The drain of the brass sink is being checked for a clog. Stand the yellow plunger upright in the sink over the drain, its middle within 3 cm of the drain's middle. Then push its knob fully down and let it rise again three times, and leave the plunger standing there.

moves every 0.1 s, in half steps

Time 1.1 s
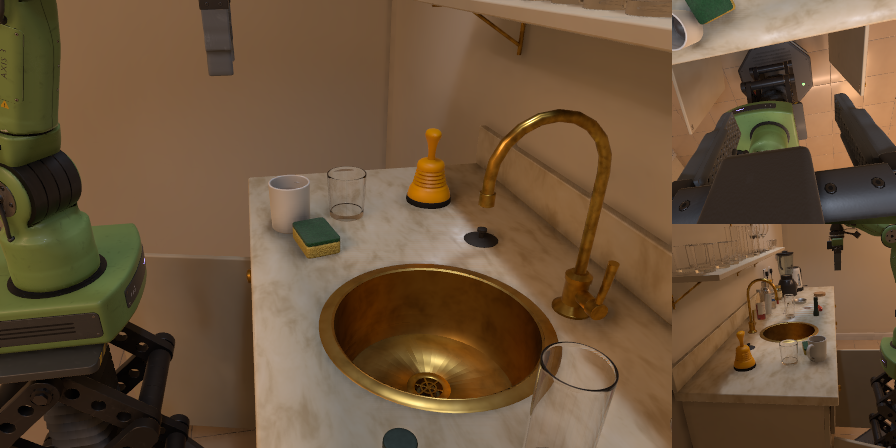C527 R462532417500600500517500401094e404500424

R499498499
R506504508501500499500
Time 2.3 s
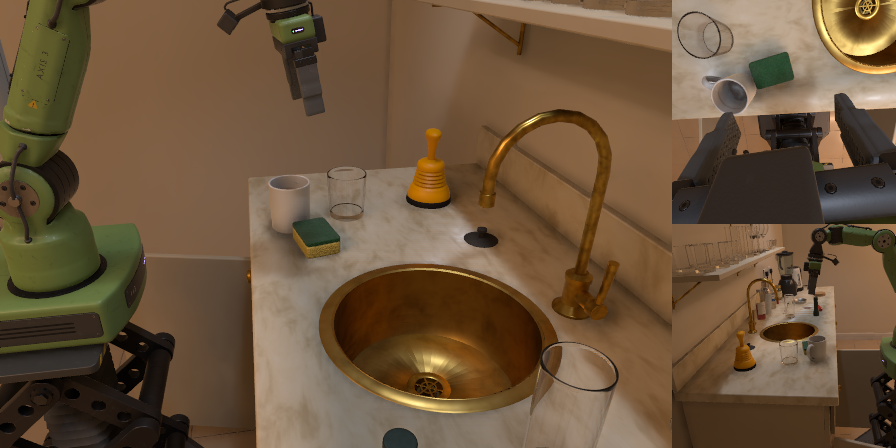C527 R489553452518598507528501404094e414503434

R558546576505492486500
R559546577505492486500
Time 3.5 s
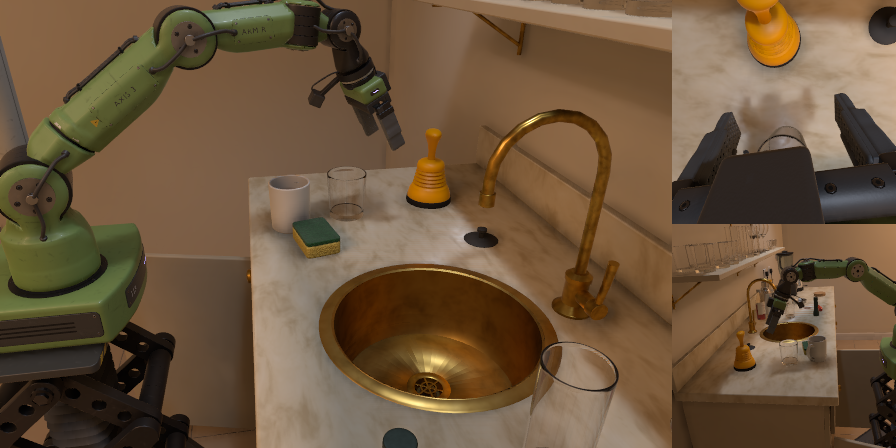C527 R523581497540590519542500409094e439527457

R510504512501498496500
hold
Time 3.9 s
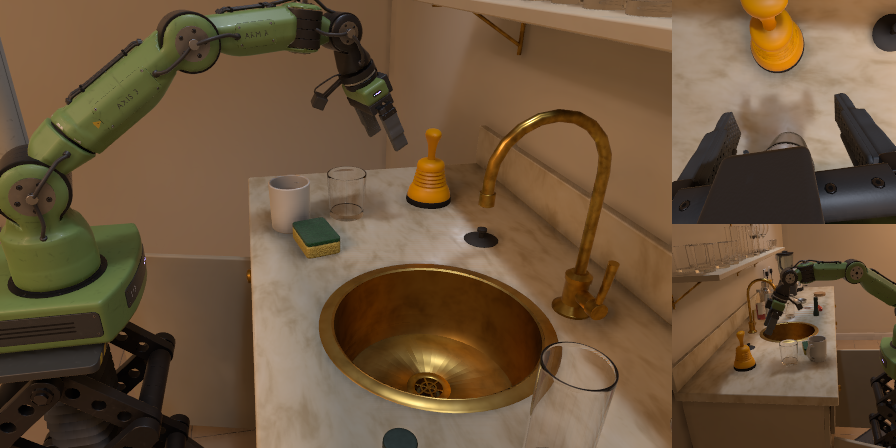C527 R523581497541589519543500410094e440529458

R510498501503500494500
R526498510507500487500
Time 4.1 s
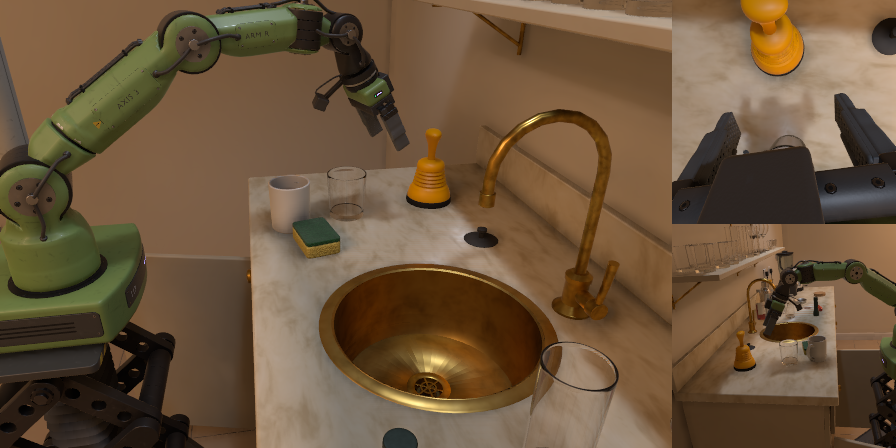C527 R525581498543588520543500410094e440529458

R546500521512500478500
R559500528515500470500
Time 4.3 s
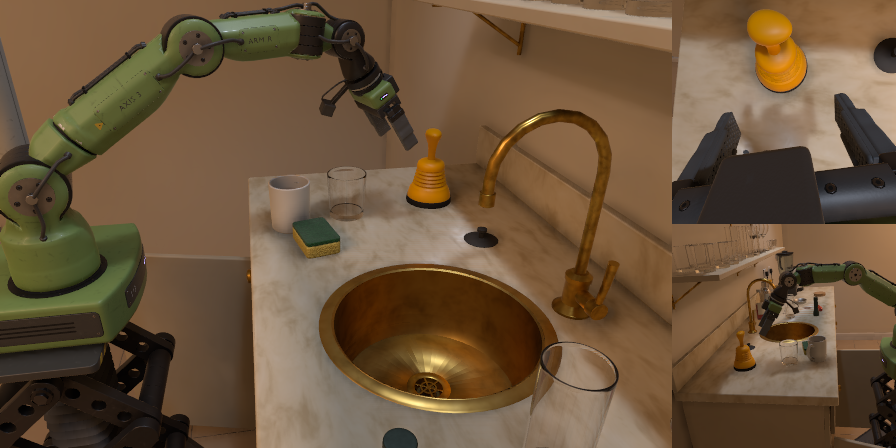C527 R530581501550583524543500410094e441530459

R563500529516500465500
R560500529516500465475
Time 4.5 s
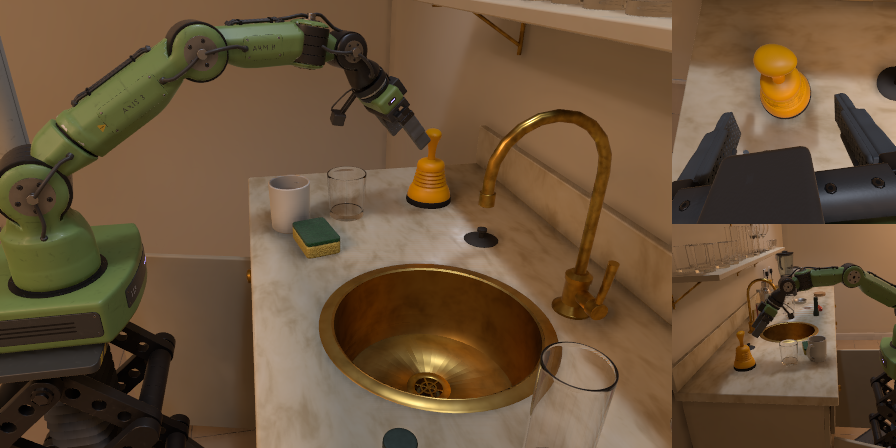C527 R537582504560575528543500410094e442532460

R558504526516500471500
R559506528511500480500
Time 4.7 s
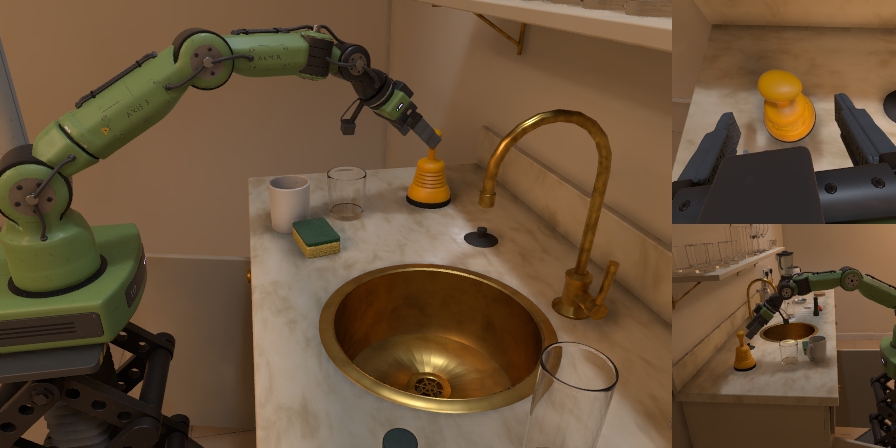C527 R542582506565569531543500410094e444535460

R552508524507500487500
R539510517504500490500
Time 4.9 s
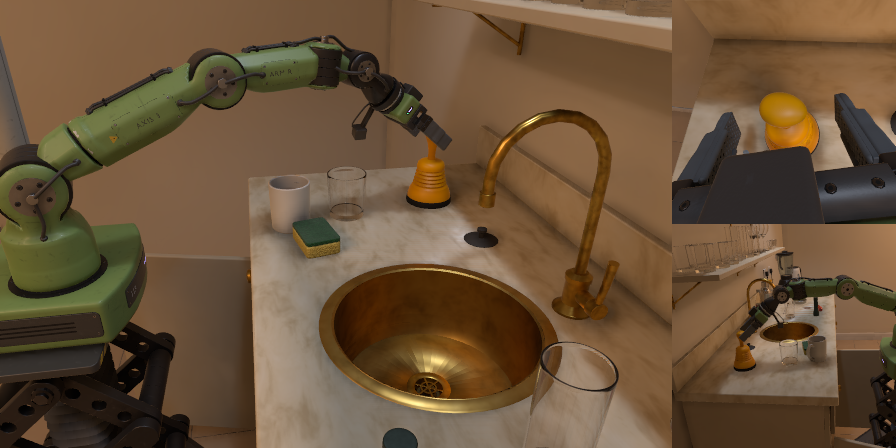C527 R549584510569565532543500410090e448543462

R521504506
R507498501
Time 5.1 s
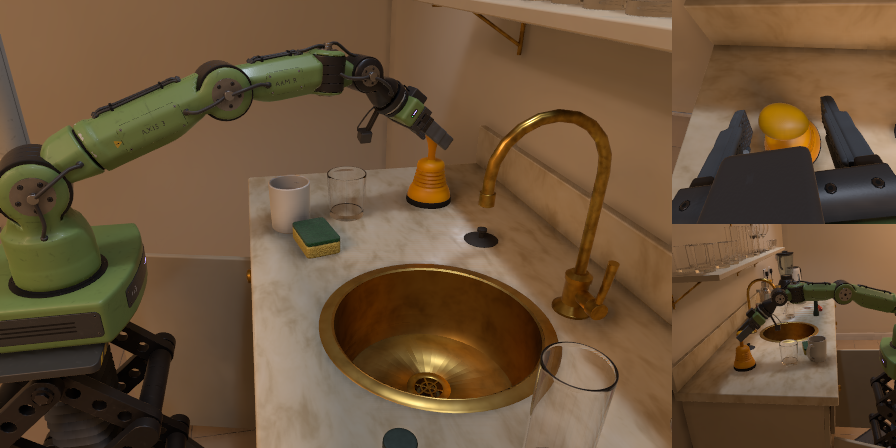C527 R551584510570563533543500410069e450548463

R499496499501500499500
R497498497
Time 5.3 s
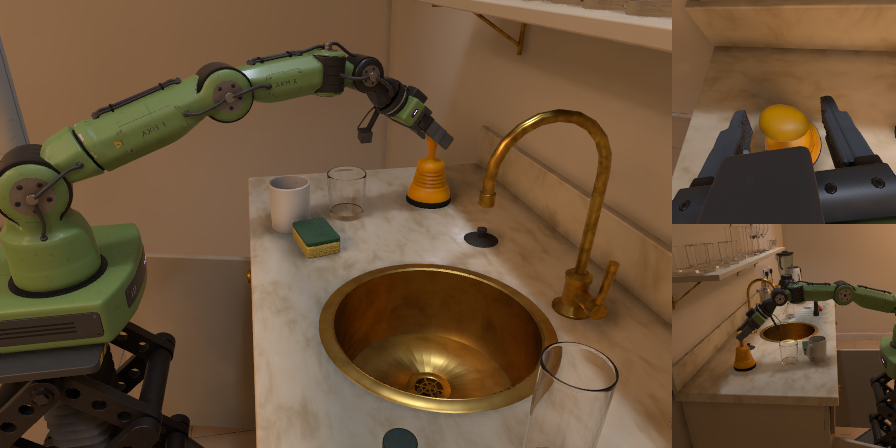C527 R551584510570563533543500410069e450549463

hold
hold
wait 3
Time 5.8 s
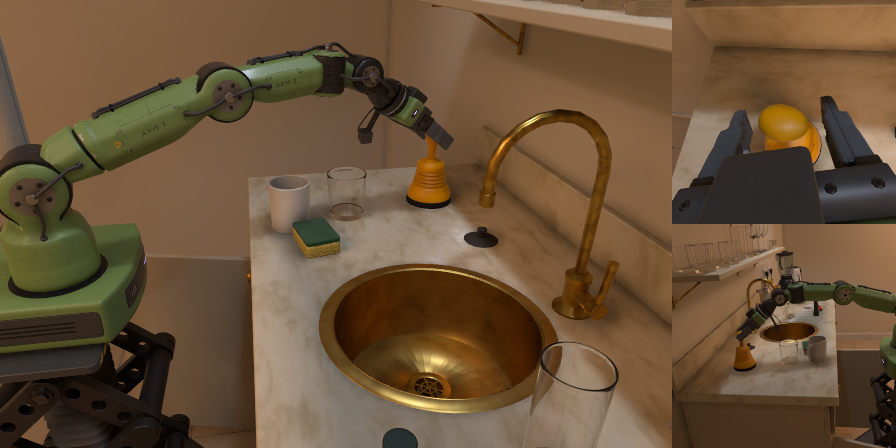C527 R551584510570563533543500410069e450549463

R496494496
hold
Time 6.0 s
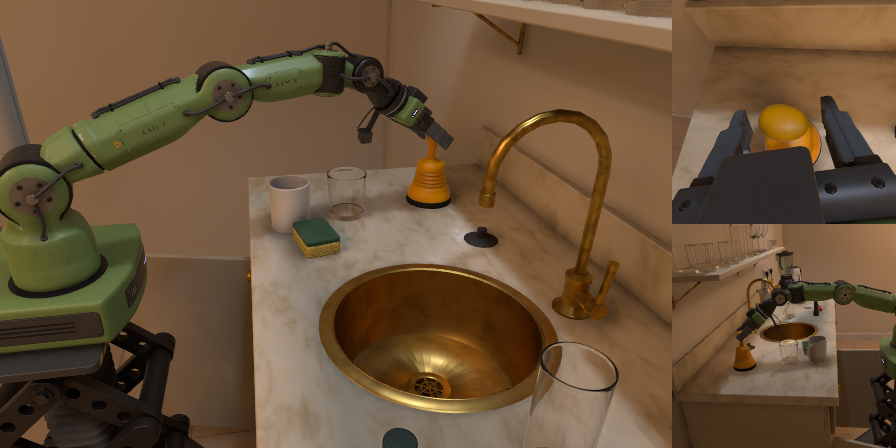C527 R551584510570563533543500410069e450549463

R496494496
hold
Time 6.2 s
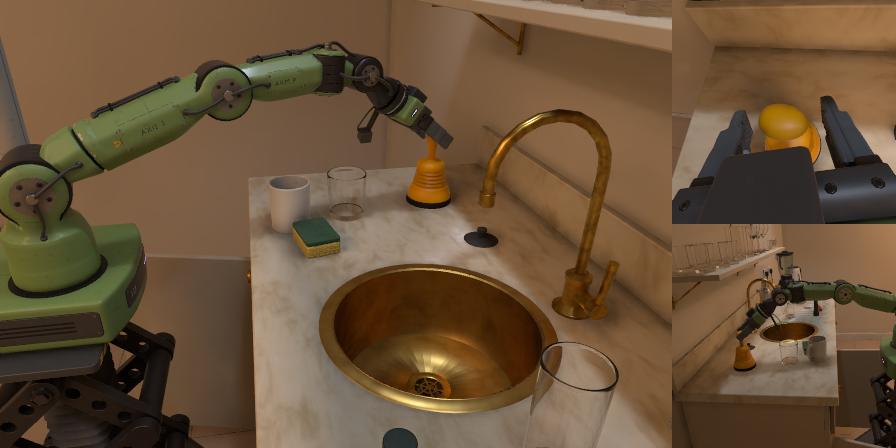C527 R551584510570563533543500410069e450548463

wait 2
R497496497500500500460
R497496497500500500460
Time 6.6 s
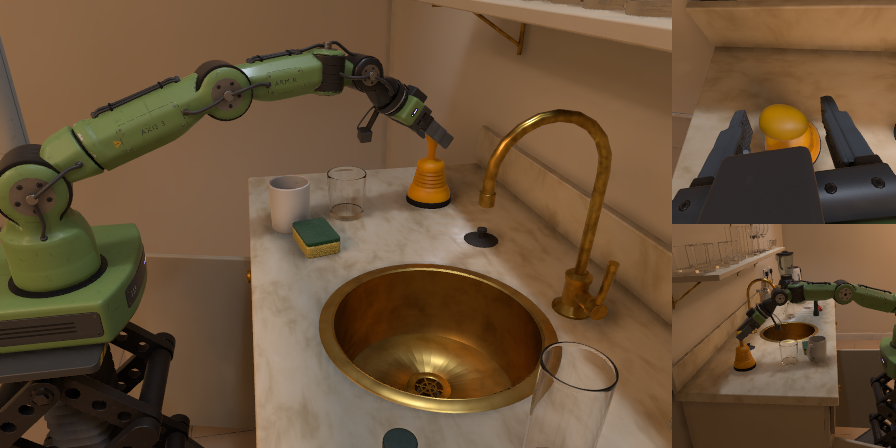C527 R551584510570563533543500410069e450548463

R497498497500500500460
hold
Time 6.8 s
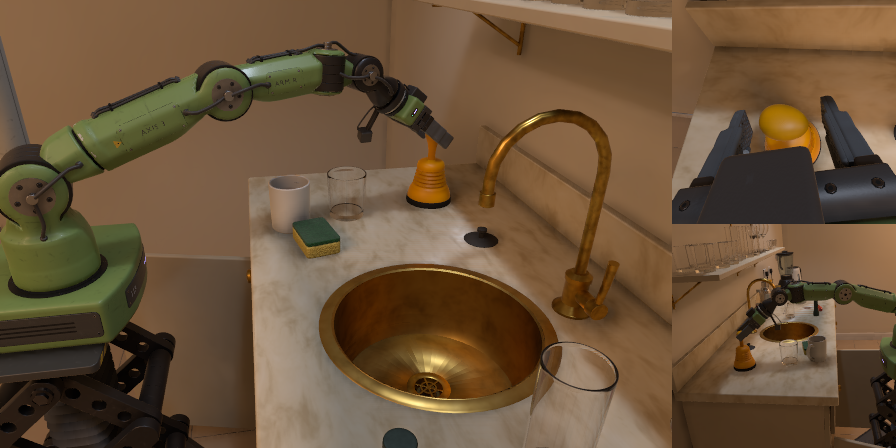C527 R551584510570563533543500410069e450548463

hold
R496496496500500500460
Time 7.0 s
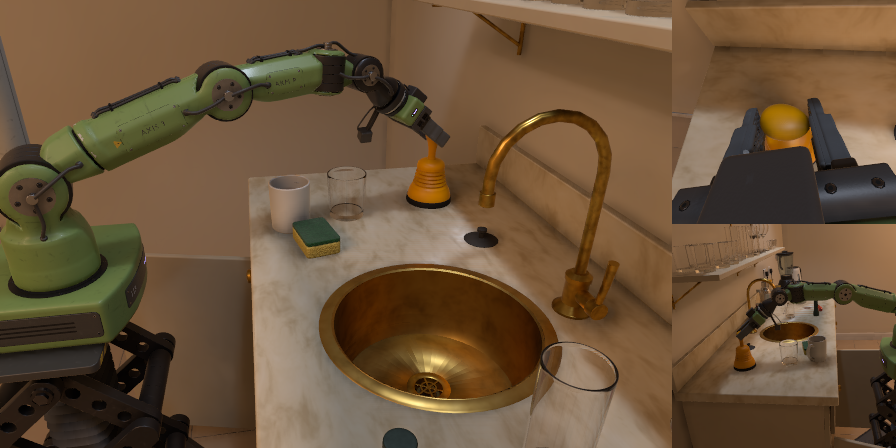C527 R551584510570563533543500410045e450549463

R496496496500500500460
R498496496500500500490
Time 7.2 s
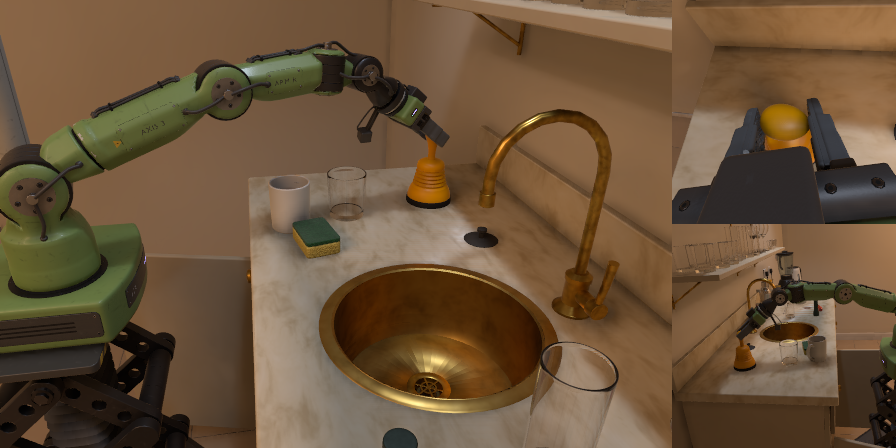C527 R550584510570563533543500410044e450548463

R498490496501500499490
R497478494501500499490
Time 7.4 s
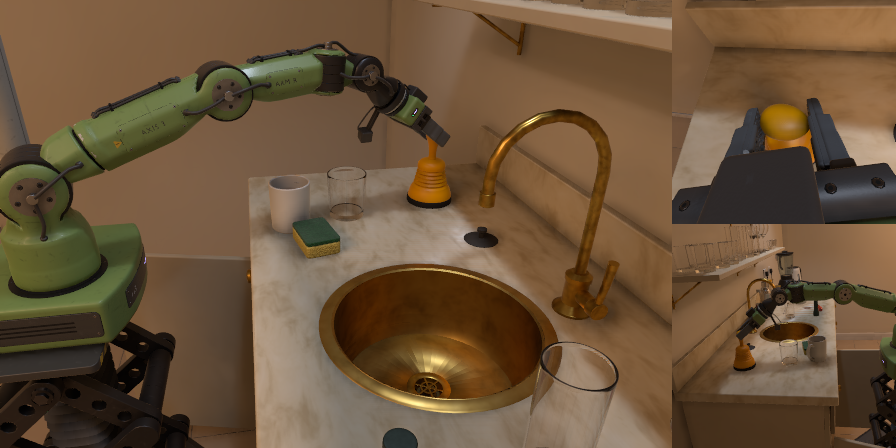C527 R551583510570563533543500410044e450548463

R494462489
R492454479
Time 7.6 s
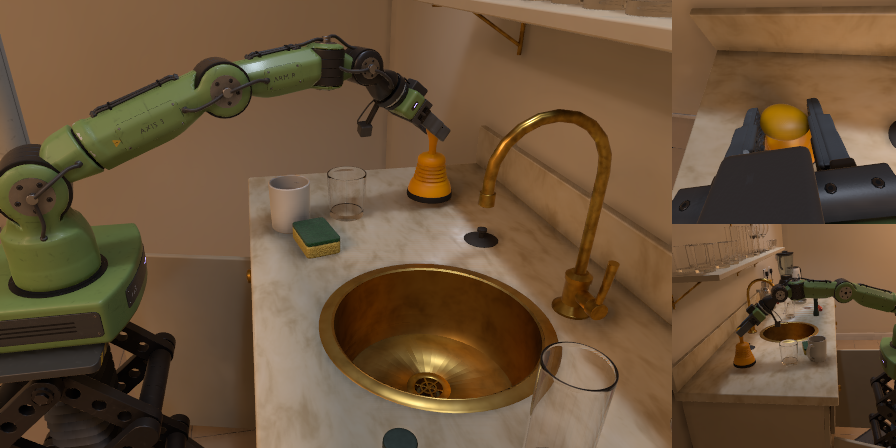C527 R550579509570563533543500410044e450547462

R492456471
R492464468
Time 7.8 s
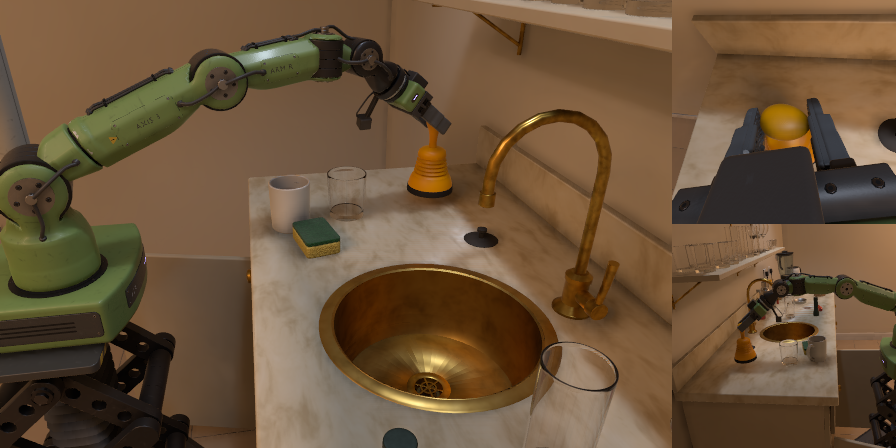C527 R550576507570563533543500410044e449543460

R492474473
hold
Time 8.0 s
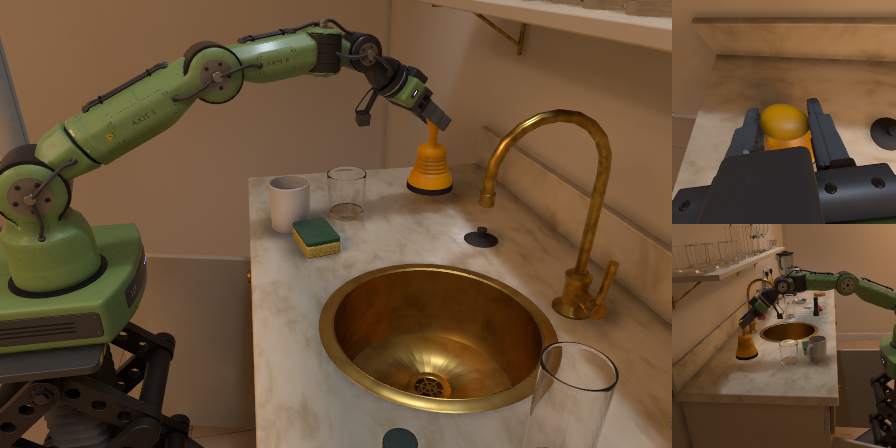C527 R549573504570563533543500410044e448540459

R496494493
R497498497
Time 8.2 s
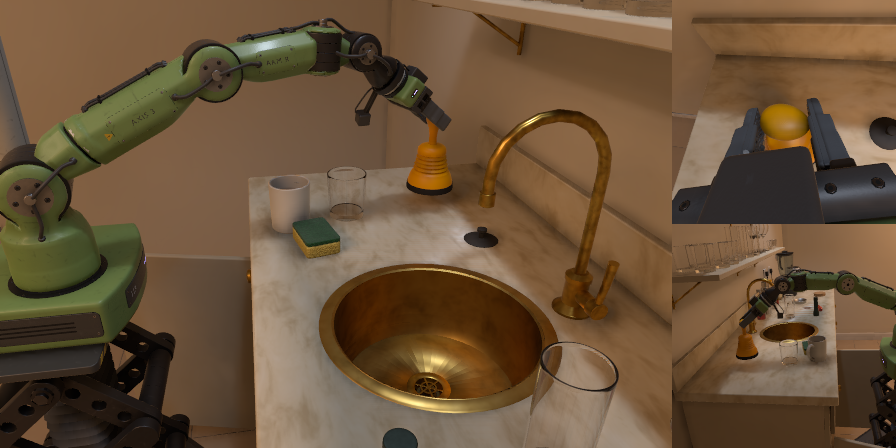C527 R549573504570563533543500410044e448540458

hold
R495496485
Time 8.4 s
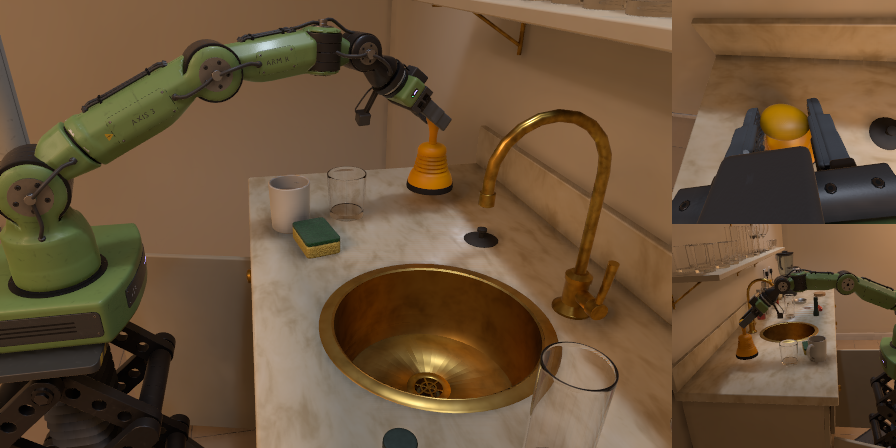C527 R549573504570563533543500410044e448540458

R492496462500502500500
R486494435500504500500
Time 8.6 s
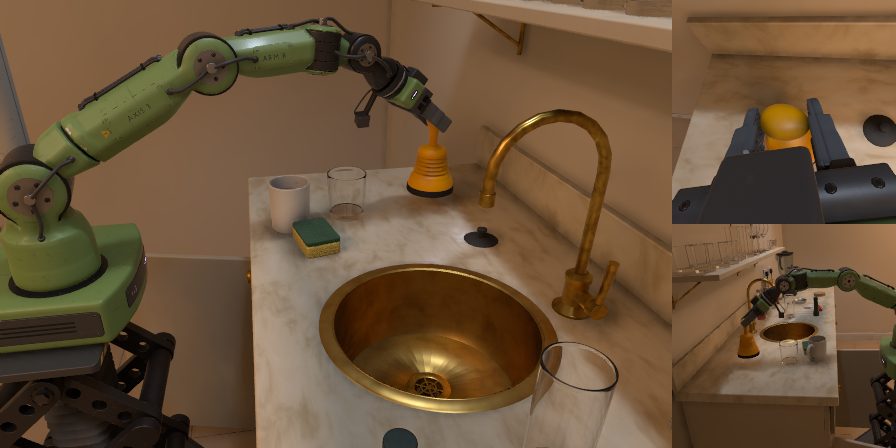C527 R549573499571563533542500409044e447536456

R480496413500504500500
R479496396500506500500
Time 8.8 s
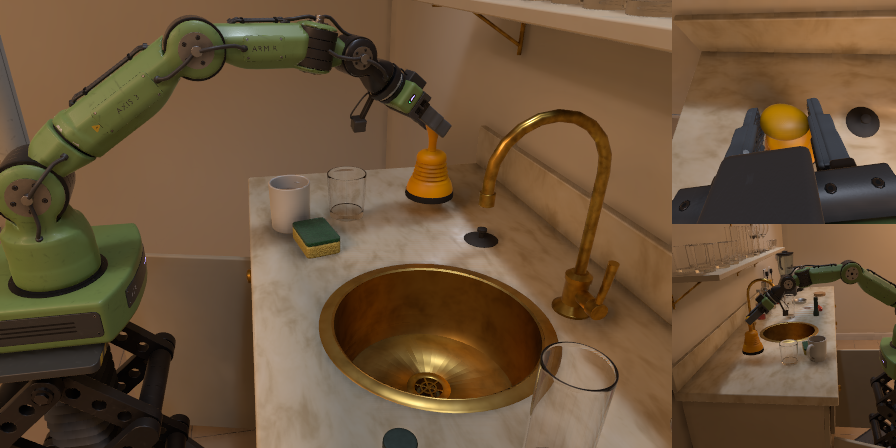C527 R547573493571563532541500409044e444530452

R478496389500506500500
R478498386499506501500
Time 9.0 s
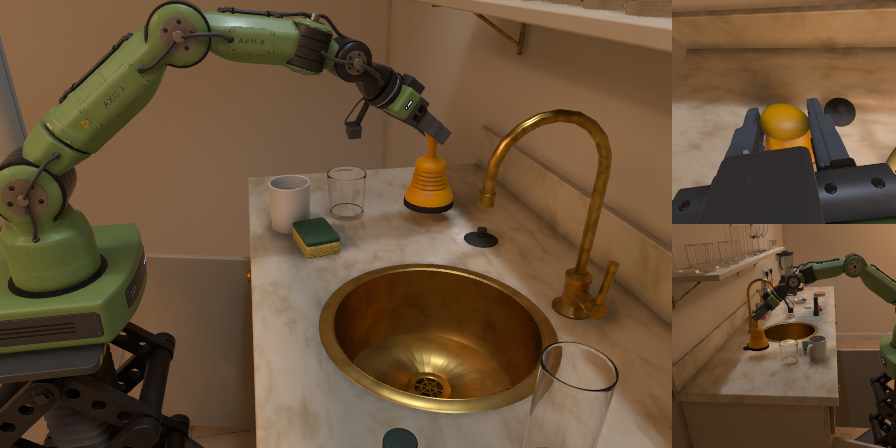C527 R545573478572562530538500408044e441524446

R479498385499506501500
R479496385501506501500
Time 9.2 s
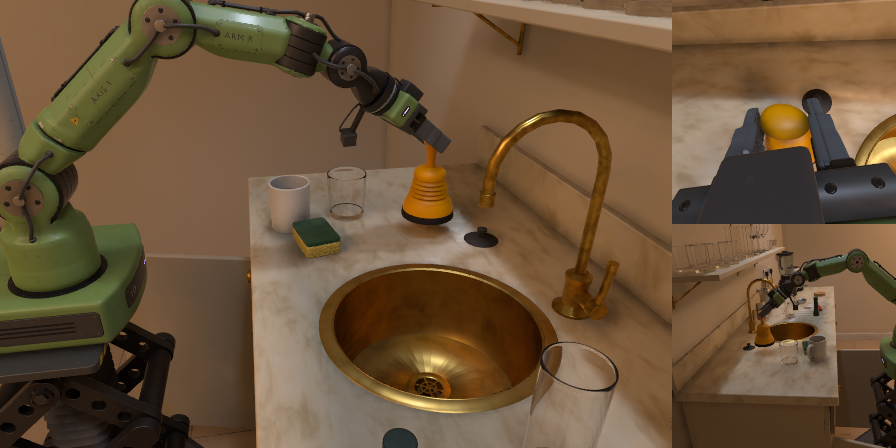C527 R542573467573563528536500407044e438520441

R478496386501506501500
R478496386500506500500
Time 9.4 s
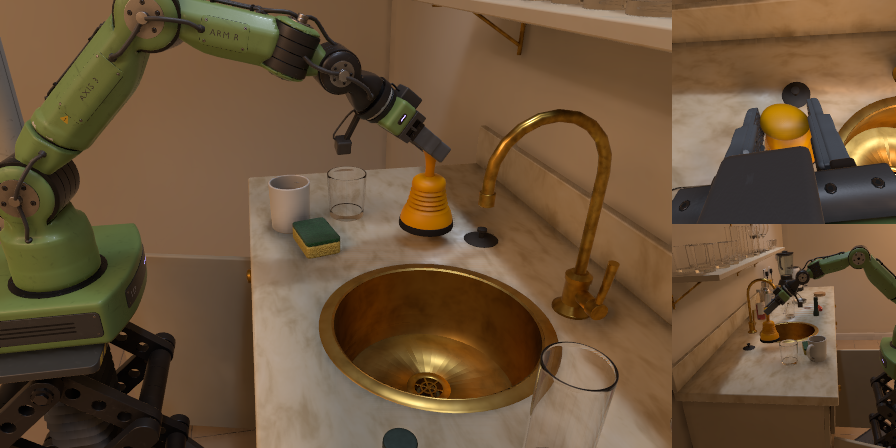C527 R540573455573563527534500406044e436517435

R478498386500506500500
R478498386500508500500
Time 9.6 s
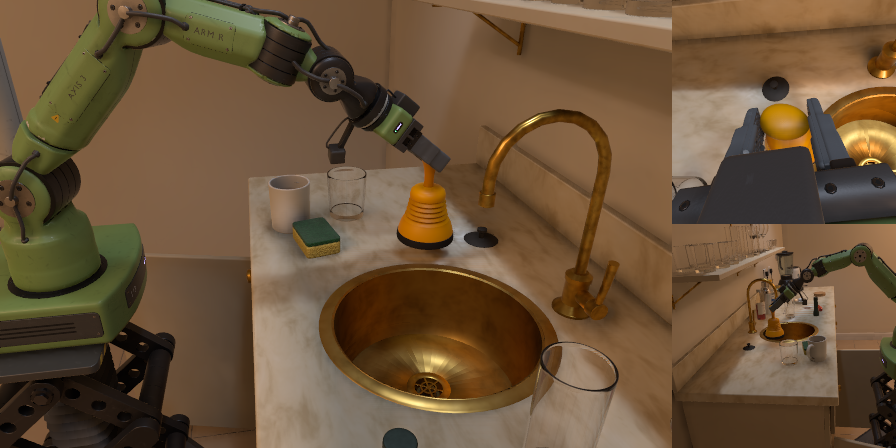C527 R538573443573563525532500405044e434516430

R478498386500508500500
R478496386500506500500
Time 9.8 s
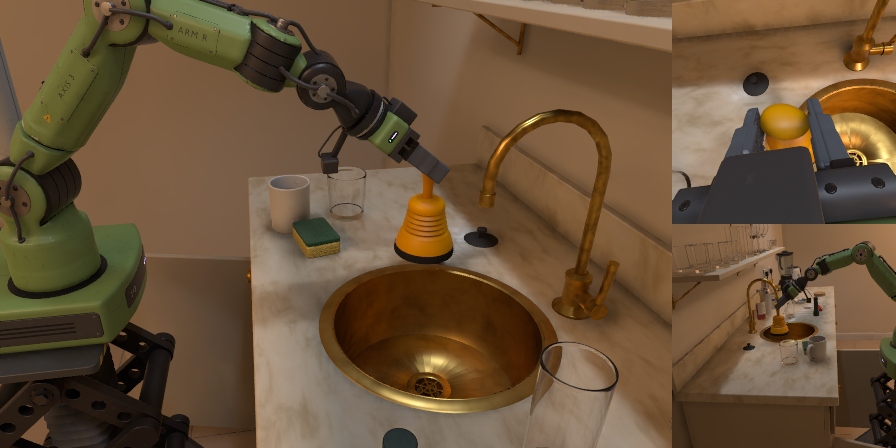C527 R536573432574563523529500404044e432514425

R479496385500506500500
R480500386500506500500
